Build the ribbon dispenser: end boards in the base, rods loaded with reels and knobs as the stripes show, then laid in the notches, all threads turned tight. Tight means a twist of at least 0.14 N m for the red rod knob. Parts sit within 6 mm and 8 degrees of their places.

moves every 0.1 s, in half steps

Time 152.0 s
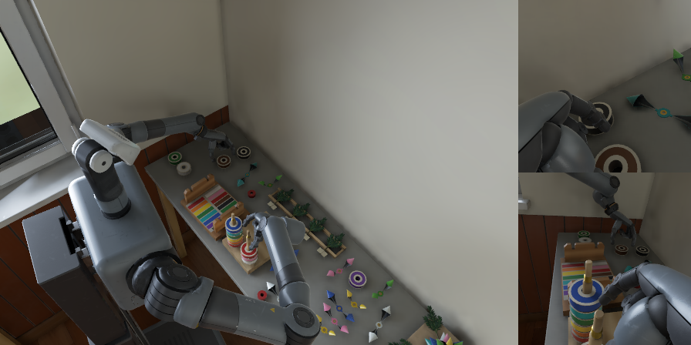C552 R486823439452587491486502599048t517502624i527590625m506543574r487540566e514754334 L458860558518593469412501452048t516498624i528410625m506456575r487460566e377773503

R511414496498506500500
R523436493498514500500e506458477
R542466490498524500500e501468470
R555494486498532500500e495480465
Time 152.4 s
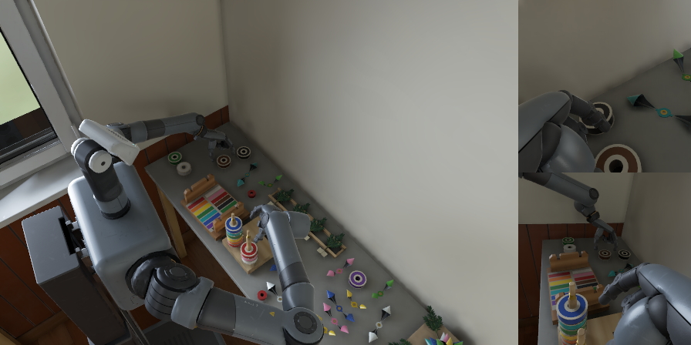C552 R493811437452588497500503600048t517502624i527590625m506543574r487540567e515745329 L458860558518593469412501452048t516498624i528410625m506456575r487460566e377773503

R561508483498536500500e492486462
R563510483498536498500
R561512483499536496500
R559512483498536498500
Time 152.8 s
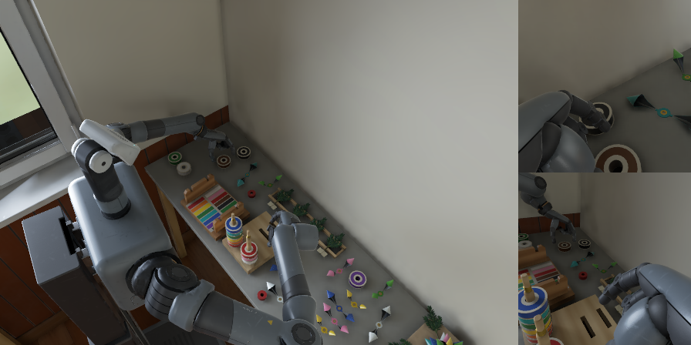C552 R505813434453588507524505597048t517502624i527590625m506543574r487540567e513743321 L458860558518593469412501452048t516498624i528410625m506456575r487460566e377773503

R561512485498536498500
R563512485499538496500
R563514483499538496500
R563512483498538498500
